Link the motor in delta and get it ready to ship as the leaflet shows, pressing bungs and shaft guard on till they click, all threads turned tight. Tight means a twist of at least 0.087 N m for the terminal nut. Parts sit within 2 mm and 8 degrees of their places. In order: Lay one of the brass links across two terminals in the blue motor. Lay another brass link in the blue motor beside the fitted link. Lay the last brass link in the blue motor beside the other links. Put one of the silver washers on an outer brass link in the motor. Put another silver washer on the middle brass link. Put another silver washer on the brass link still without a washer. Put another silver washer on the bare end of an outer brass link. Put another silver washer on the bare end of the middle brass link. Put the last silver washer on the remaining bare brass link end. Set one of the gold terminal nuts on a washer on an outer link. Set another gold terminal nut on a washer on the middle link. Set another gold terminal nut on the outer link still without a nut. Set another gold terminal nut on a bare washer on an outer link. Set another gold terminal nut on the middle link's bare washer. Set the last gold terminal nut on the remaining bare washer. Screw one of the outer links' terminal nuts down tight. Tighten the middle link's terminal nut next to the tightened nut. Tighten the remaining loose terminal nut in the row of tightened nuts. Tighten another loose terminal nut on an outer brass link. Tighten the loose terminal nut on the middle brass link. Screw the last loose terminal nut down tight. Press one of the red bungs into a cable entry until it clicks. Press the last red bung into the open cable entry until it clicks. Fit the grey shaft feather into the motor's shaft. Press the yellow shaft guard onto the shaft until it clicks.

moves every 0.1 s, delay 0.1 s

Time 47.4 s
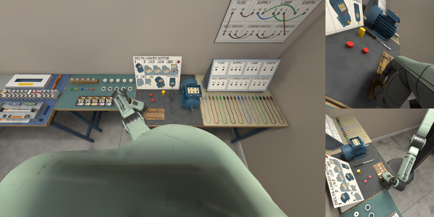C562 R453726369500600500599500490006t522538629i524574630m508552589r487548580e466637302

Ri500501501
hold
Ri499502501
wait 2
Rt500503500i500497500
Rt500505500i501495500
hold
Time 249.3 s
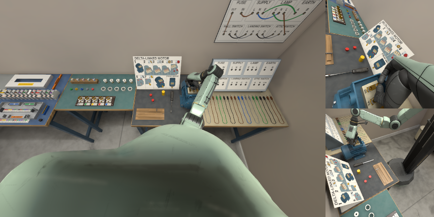C562 R557681396502600497439503579000t522544629i525567631m508553587r486549578e538639303

Rt501495499i499505499
Rt498496500i501504500
Rt494498500i505502500
Rt490502500i509498500
Rt489505500i509495500
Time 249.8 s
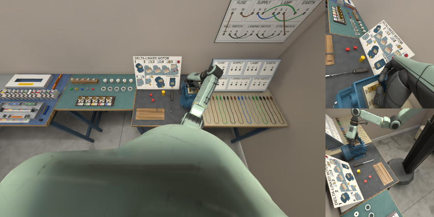C562 R556681396502600497439503579004t519540628i528572631m508553587r486549578e538639303

R500500500t494506500i506494500
Rt499506499i500494499
Rt503506499i496494498
Rt505506499i495494498
Rt505503500i497496499
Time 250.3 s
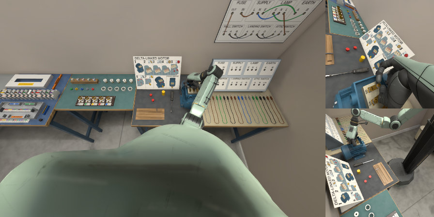C562 R556681396502600497439503579000t513547628i533564630m508553587r486549578e538639303

Ri497496498
Rt506503498i497497497
Rt506503498
Rt507503497i496497497
Rt507503497
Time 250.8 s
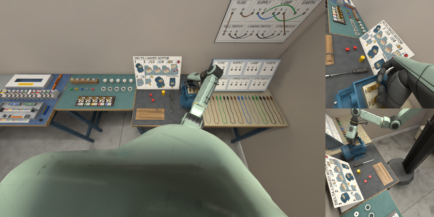C562 R557681396502600497439503579000t517545629i530566631m508553587r486549578e538639303

Rt506503498i496496498
Rt506504498i498496498
hold
Rt502498500i499502500
Rt501495500i499505500
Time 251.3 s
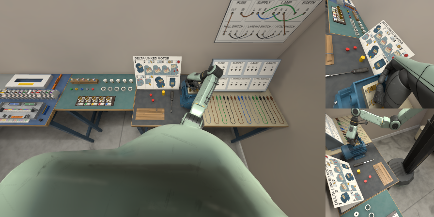C562 R556681396502600497439503579000t523544629i525567631m508553587r486549578e538639303

Rt500495500
Rt495497500i503503500
Rt491501500i508499500
Rt489505500i510496500
Rt492506499i508495499
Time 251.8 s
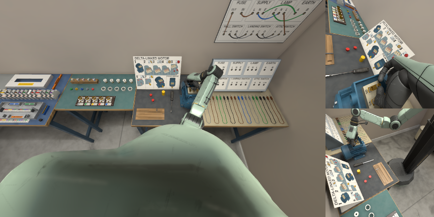C562 R556681396502600497439503579003t517540629i530571631m508553587r486549578e538639303

Rt497506499i503494499
Rt502506499i498494498
Rt505506499i495493498
Ri496496499
Rt505503499
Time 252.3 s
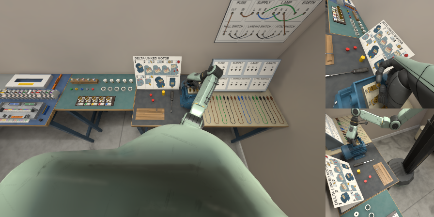C562 R556681396502600497439503579000t513547628i533564630m508553587r486549578e538639303

Ri497497498
Rt506502498i496497498
Rt507503498i496498498
Rt507503497i496497497
Rt507504497i497497497
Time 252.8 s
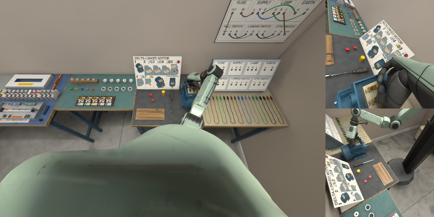C562 R556681396502600497439503579000t517545629i528566631m508553587r486549578e538639303

Ri497497498
Rt505504498
Rt502499500i499501500
Rt502496499i500504500
Rt501495499i500505500
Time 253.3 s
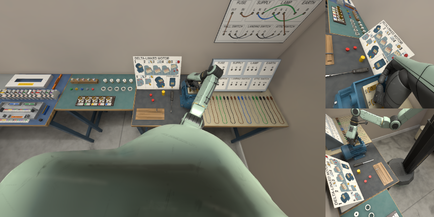C562 R556681396502600497439503579000t523543629i525567630m508553587r486549578e538639303

Rt498496500i502504500
Rt493500500i506501500
Rt489503500i509497500
Rt489506500i508495500
Rt494506500i504494500
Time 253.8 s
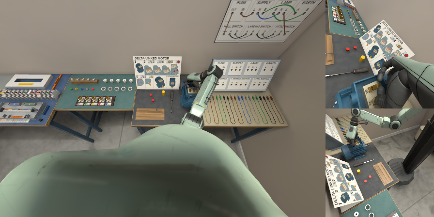C562 R556681396502600497439503579001t515541628i532570631m508553587r486549578e538639303

Rt500506500i499494499
Rt504506499i496494498
Rt505506499i496494498
Rt505503499i498497499
Ri497497499
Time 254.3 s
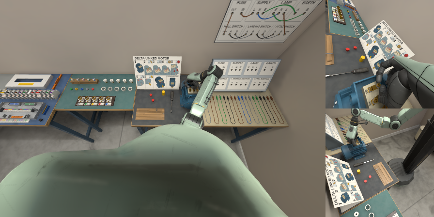C562 R556681396502600497439503579000t513548629i532564631m508553587r486549578e538639303

Rt506502498i497497498
Rt507502498i496498498
Rt507503497i496497497
Rt507503497i496497497
Rt506504498i497497498
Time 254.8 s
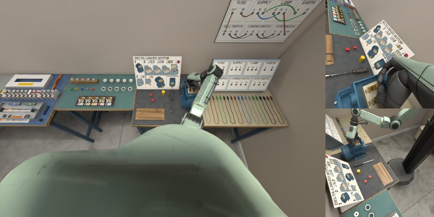C562 R556681396502600497439503579000t518544629i528566631m508553587r486549578e538639303

Rt505504498
Rt504505498
R500501500t502498500i499503500
Rt502495499i499505500
Rt500495499i500505500
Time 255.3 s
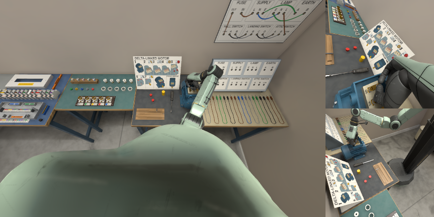C562 R556681396502600497439503579000t523543629i525568630m508553587r486549578e538639303

Rt495497500i504502500
Rt490502500i508498500
Rt489505500i510495500
Rt492506500i506495500
Rt498506500i501495499
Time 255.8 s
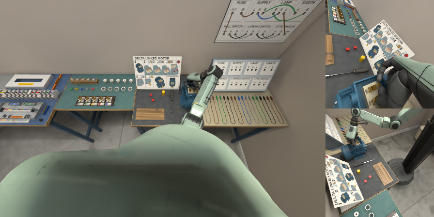C562 R556681396502600497439503579000t513543628i534568631m508553587r486549578e538639303

Rt502506499i497494498
Rt505506499i496494498
Rt505504499
Rt505503499i497497499
Ri497497498
